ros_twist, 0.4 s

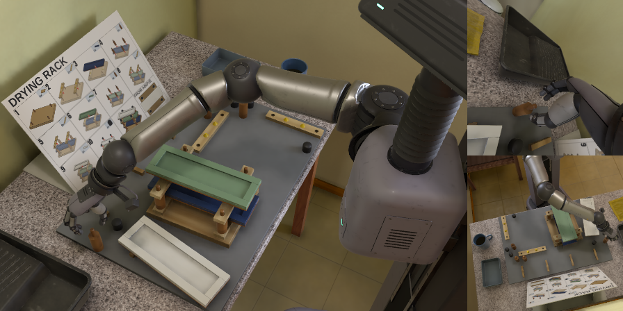R 646 -20 108, 0 0 -100, 87 49 0, 37, tips 13 15 104, 20 64 105, 5 64 106, -8 33 56. Base. Camera 256 550 1055, 9 -65 -75, -99 -14 1

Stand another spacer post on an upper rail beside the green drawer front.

twist: {linear: {x: 0.000, y: 0.000, z: -0.092}, angular: {x: 0.00, y: 0.00, z: 0.00}}
gripper: {position: 0.036}
thumb: {thumb_x: 0.000, thumb_y: 0.000, thumb_z: 0.000}
index: {index_x: 0.000, index_y: 0.000, index_z: 0.000}
middle: {middle_x: 0.000, middle_y: 0.000, middle_z: 0.000}
ring: {ring_x: 0.000, ring_y: 0.000, ring_z: 0.000}
cmd_vel: {linear: {x: 0.000, y: 0.000}, angular: {z: 0.000}}
